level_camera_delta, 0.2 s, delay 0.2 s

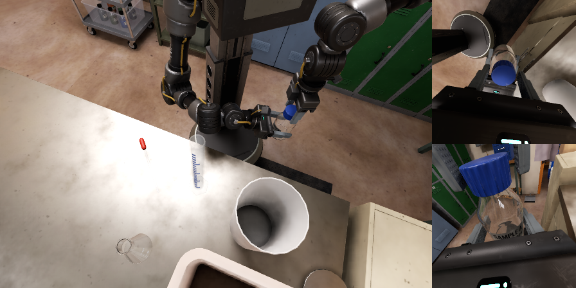R 291 666 421, 96 28 2, 2 0 -100, 68. L 281 577 420, 0 100 -1, 4 -1 -100, 60. Camera 753, 5 89 45, 100 -6 0

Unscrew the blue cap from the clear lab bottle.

R500500500500500500490 L499499500500608499500
